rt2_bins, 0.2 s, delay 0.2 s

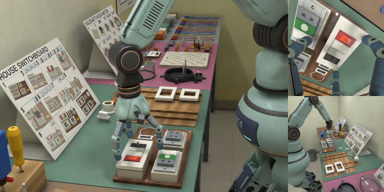R 448 108 74, -7 4 -100, 90 -43 -8, 120, tips 0 -65 147, 60 35 147, -60 35 147. Base. Camera 613 1020 611, -19 -90 -39, -98 22 -3

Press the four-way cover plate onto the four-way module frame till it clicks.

0 124 129 125 129 131 128 40 128 128 128 128 128 128 128 128 128 128 128 128
